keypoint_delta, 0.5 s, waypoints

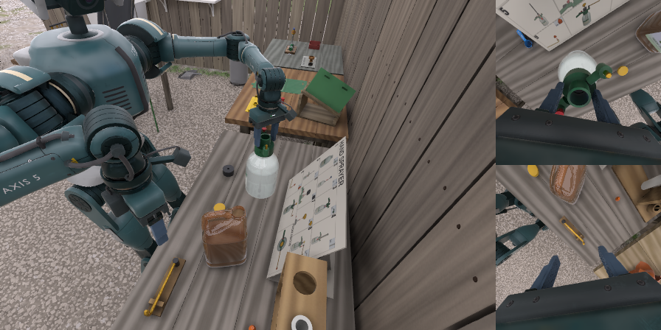R -173 407 272, 0 100 1, 71 1 -70, 73. L 74 503 674, -1 100 -1, -85 -1 -53, 54. Base. Camera 746, 2 68 74, 100 -3 0

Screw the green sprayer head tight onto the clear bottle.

R500500500 L501462500512500483484501516 B500500500
